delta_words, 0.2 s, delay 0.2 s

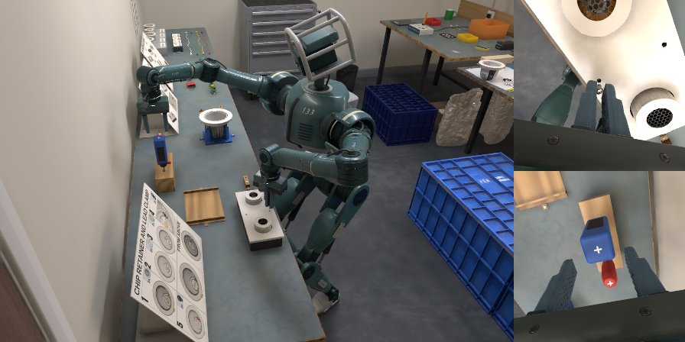R -378 707 1298, 0 100 1, -98 0 -19, 57. L 45 885 1069, 0 100 0, -85 0 53, 8. Base. Camera 971, 0 57 82, 100 0 0

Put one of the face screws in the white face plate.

L left 2 down 8 near 2 close 2
